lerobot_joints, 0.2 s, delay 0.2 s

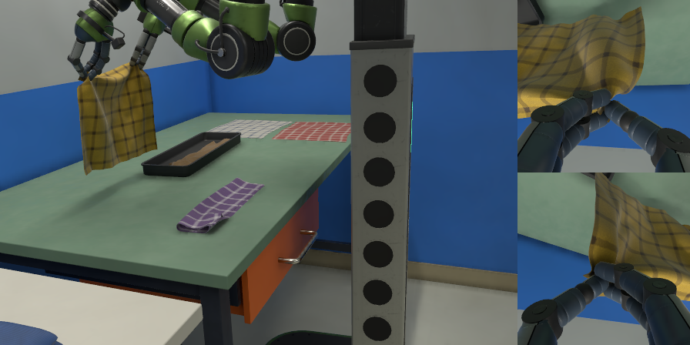R joints -20 1 122 -38 -87 -98, 552 -114 1122, 46 21 -86, -46 89 -4, 0, tips 0 -4 144, 12 0 146, -12 6 147. L joints -21 3 120 -39 -94 -89, 553 116 1119, 47 -20 -86, 32 95 -5, 0, tips 0 10 145, 12 -2 147, -12 -2 146. Torso joints 789. Base. Camera -187 1137 1204, 30 -91 -28, -95 -29 -5
{"right_j1.pos": -20.0, "right_j2.pos": 1.4, "right_j3.pos": 121.9, "right_j4.pos": -37.5, "right_j5.pos": -87.5, "right_j6.pos": -97.7, "right_grip.pos": 0, "right_thumb_x.pos": 0.0, "right_thumb_y.pos": -3.8, "right_thumb_z.pos": 144.1, "right_index_x.pos": 11.5, "right_index_y.pos": 0.3, "right_index_z.pos": 145.6, "right_middle_x.pos": -11.5, "right_middle_y.pos": 5.9, "right_middle_z.pos": 147.0, "left_j1.pos": -20.7, "left_j2.pos": 3.3, "left_j3.pos": 120.3, "left_j4.pos": -38.9, "left_j5.pos": -94.4, "left_j6.pos": -89.3, "left_grip.pos": 0, "left_thumb_x.pos": 0.0, "left_thumb_y.pos": 9.7, "left_thumb_z.pos": 144.7, "left_index_x.pos": 11.5, "left_index_y.pos": -1.7, "left_index_z.pos": 146.7, "left_middle_x.pos": -11.5, "left_middle_y.pos": -1.9, "left_middle_z.pos": 145.6, "t1.pos": 788.8, "forward.pos": 0.0, "left.pos": 0.0, "turn_left.pos": 0.0}

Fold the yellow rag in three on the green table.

{"right_j1.pos": -20.2, "right_j2.pos": 1.7, "right_j3.pos": 121.6, "right_j4.pos": -37.6, "right_j5.pos": -87.5, "right_j6.pos": -97.6, "right_grip.pos": 0, "right_thumb_x.pos": 0.0, "right_thumb_y.pos": 9.4, "right_thumb_z.pos": 137.4, "right_index_x.pos": 11.5, "right_index_y.pos": -10.0, "right_index_z.pos": 140.5, "right_middle_x.pos": -11.5, "right_middle_y.pos": -6.8, "right_middle_z.pos": 140.9, "left_j1.pos": -20.4, "left_j2.pos": 3.3, "left_j3.pos": 120.2, "left_j4.pos": -38.7, "left_j5.pos": -94.2, "left_j6.pos": -89.4, "left_grip.pos": 0, "left_thumb_x.pos": 0.0, "left_thumb_y.pos": -4.6, "left_thumb_z.pos": 138.3, "left_index_x.pos": 11.5, "left_index_y.pos": 10.8, "left_index_z.pos": 141.1, "left_middle_x.pos": -11.5, "left_middle_y.pos": 6.9, "left_middle_z.pos": 141.5, "t1.pos": 788.9, "forward.pos": -72.2, "left.pos": -86.3, "turn_left.pos": -2.0}
